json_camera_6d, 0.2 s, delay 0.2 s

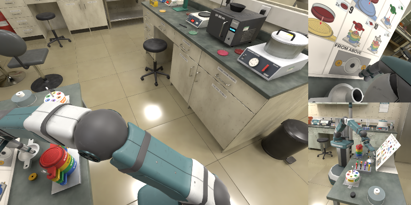R -545 186 574, 0 67 74, -96 -20 18, 96, tips 15 -10 124, 21 101 126, 4 103 126. Base. Head -10 48. Camera 1427, 0 -67 -74
{"arm": {"position": [-0.545, 0.186, 0.574], "rotation": [-0.268, 0.716, -0.645, -0.963, -0.199, 0.179], "gripper": 0.096, "thumb": [0.015, -0.010, 0.124], "index": [0.021, 0.101, 0.126], "middle": [0.004, 0.103, 0.126]}, "base": [0.000, 0.000, 0.000], "head": [-0.174, 0.838]}

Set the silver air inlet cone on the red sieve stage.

{"arm": {"position": [-0.547, 0.188, 0.578], "rotation": [-0.268, 0.716, -0.645, -0.963, -0.201, 0.178], "gripper": 0.096, "thumb": [0.015, -0.010, 0.123], "index": [0.021, 0.103, 0.125], "middle": [0.004, 0.103, 0.126]}, "base": [0.000, 0.000, 0.000], "head": [-0.174, 0.838]}
